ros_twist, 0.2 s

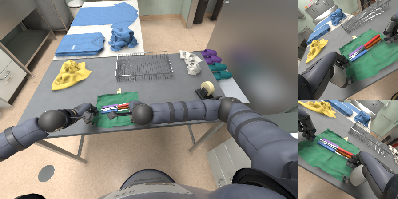R 430 47 874, -1 17 -99, 100 5 0, 35, tips 15 22 124, 21 72 125, 3 72 125, -12 72 122, -28 75 109. L 438 233 874, -1 -18 -98, -100 5 0, 35, tips 15 -22 124, 21 -72 125, 4 -72 125, -13 -72 122, -27 -74 109. Base. Head -6 54. Camera 123 -7 1438, 58 -6 -81, -10 -99 0

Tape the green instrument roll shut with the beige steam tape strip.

right_twist: {linear: {x: 0.001, y: 0.001, z: -0.006}, angular: {x: 0.00, y: 0.00, z: 0.00}}
right_gripper: {position: 0.035}
right_thumb: {thumb_x: 0.000, thumb_y: 0.000, thumb_z: 0.000}
right_index: {index_x: 0.000, index_y: 0.000, index_z: 0.000}
right_middle: {middle_x: 0.000, middle_y: 0.000, middle_z: 0.000}
right_ring: {ring_x: 0.000, ring_y: 0.000, ring_z: 0.000}
right_little: {little_x: 0.000, little_y: 0.000, little_z: 0.000}
left_twist: {linear: {x: -0.001, y: 0.000, z: -0.007}, angular: {x: 0.00, y: 0.00, z: 0.00}}
left_gripper: {position: 0.035}
left_thumb: {thumb_x: 0.000, thumb_y: 0.000, thumb_z: 0.000}
left_index: {index_x: 0.000, index_y: 0.000, index_z: 0.000}
left_middle: {middle_x: 0.000, middle_y: 0.000, middle_z: 0.000}
left_ring: {ring_x: 0.000, ring_y: 0.000, ring_z: 0.000}
left_little: {little_x: 0.000, little_y: 0.000, little_z: 0.000}
cmd_vel: {linear: {x: 0.000, y: 0.000}, angular: {z: 0.00}}
head: {pan: 0.00, tilt: 0.00}
